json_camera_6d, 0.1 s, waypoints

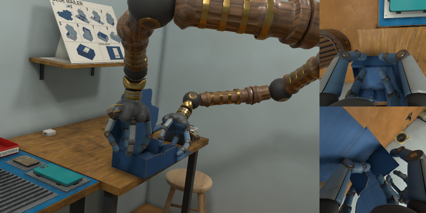R 11 169 1404, -48 70 -54, -24 -69 -69, 29, tips 0 -23 177, 78 -1 179, 0 26 176, -88 -1 180. L -114 146 1195, -12 97 23, -97 -7 -23, 56, tips 0 37 179, 37 0 179, 1 -38 179, -37 0 179. Base. Camera 1309, 11 -97 -21
{"right": {"position": [0.011, 0.169, 1.404], "rotation": [0.847, 0.201, -0.492, -0.235, -0.688, -0.686], "gripper": 0.029, "thumb": [0.000, -0.023, 0.177], "index": [0.078, -0.001, 0.179], "middle": [0.000, 0.026, 0.176], "ring": [-0.088, -0.001, 0.180]}, "left": {"position": [-0.114, 0.146, 1.195], "rotation": [0.209, 0.247, -0.946, -0.970, -0.069, -0.233], "gripper": 0.056, "thumb": [0.000, 0.037, 0.179], "index": [0.037, 0.000, 0.179], "middle": [0.001, -0.038, 0.179], "ring": [-0.037, 0.000, 0.179]}, "base": [0.000, 0.000, 0.000]}

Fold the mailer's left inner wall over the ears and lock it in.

{"right": {"position": [0.012, 0.168, 1.404], "rotation": [0.848, 0.195, -0.493, -0.239, -0.689, -0.684], "gripper": 0.030, "thumb": [0.000, -0.024, 0.176], "index": [0.074, 0.000, 0.179], "middle": [0.000, 0.026, 0.175], "ring": [-0.085, 0.000, 0.181]}, "left": {"position": [-0.115, 0.153, 1.195], "rotation": [0.210, 0.246, -0.946, -0.970, -0.070, -0.234], "gripper": 0.057, "thumb": [0.000, 0.038, 0.179], "index": [0.037, 0.000, 0.179], "middle": [0.000, -0.038, 0.179], "ring": [-0.037, 0.000, 0.179]}, "base": [0.000, -0.001, 0.000]}
